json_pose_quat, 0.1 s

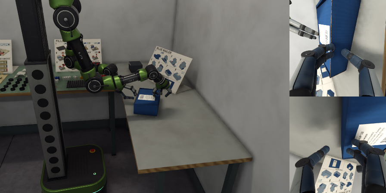R 636 -163 903, 16 43 -89, -94 35 0, 47, tips 0 -29 145, 12 42 149, -12 28 146. L 457 -78 872, 79 -36 -50, -45 21 -87, 18, tips 0 18 145, 12 -17 147, -12 -17 147. Base. Camera 145 -1480 1613, 24 85 -46, 97 -25 4
{"right": {"position": [0.636, -0.163, 0.903], "rotation": [0.193, -0.554, 0.799, 0.133], "gripper": 0.047, "thumb": [0.000, -0.029, 0.145], "index": [0.012, 0.042, 0.149], "middle": [-0.012, 0.028, 0.146]}, "left": {"position": [0.457, -0.078, 0.872], "rotation": [0.272, -0.469, 0.728, -0.420], "gripper": 0.018, "thumb": [0.000, 0.018, 0.145], "index": [0.012, -0.017, 0.147], "middle": [-0.012, -0.017, 0.147]}, "base": [0.000, 0.000, 0.000]}

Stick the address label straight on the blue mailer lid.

{"right": {"position": [0.633, -0.162, 0.901], "rotation": [0.195, -0.555, 0.798, 0.130], "index": [0.012, 0.041, 0.149]}, "left": {"thumb": [0.000, 0.017, 0.145], "index": [0.012, -0.018, 0.147]}}
